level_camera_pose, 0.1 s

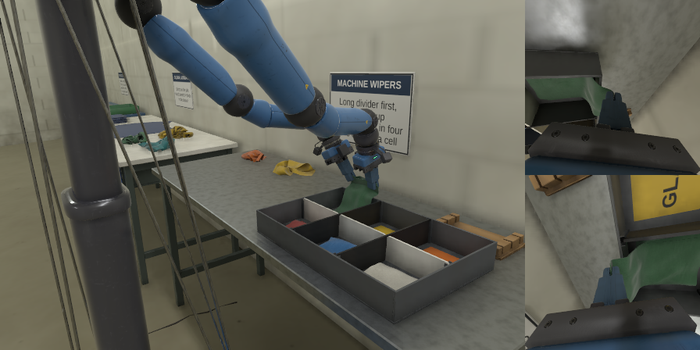R 338 397 1165, 21 95 21, -82 29 -49, 3. L 287 399 1259, 44 87 -24, 82 -28 49, 2. Base. Camera 512, -1 29 96, 100 5 0
R585599541521595521418529451003 L572600565544587476582472549002 B500500500

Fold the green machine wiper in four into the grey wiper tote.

R582598539520596520416527453000 L569599563540589479584473548000
